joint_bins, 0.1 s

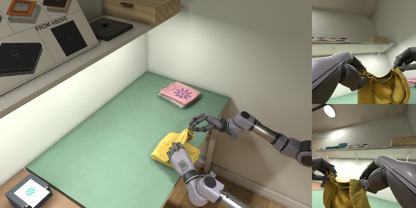R joints 5 -1 101 89 -35 -59, 587 -67 134, 61 71 -37, 51 1 86, 0, tips 16 47 121, 21 59 126, 5 57 125, -11 51 122, -29 52 109. L joints 5 -3 100 86 -32 -60, 594 69 127, 64 -67 -38, -51 -1 -86, 0, tips 14 -45 121, 22 -59 125, 5 -60 125, -11 -53 122, -30 -54 109. Torso joints 493. Base. Camera 290 749 938, 41 -67 -61, -85 -53 1

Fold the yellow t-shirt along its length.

132 126 129 114 125 144 0 128 128 128 128 128 128 128 128 128 128 128 128 128 128 128 133 126 127 114 126 143 0 128 128 128 128 128 128 128 128 128 128 128 128 128 128 128 128 128 128 128
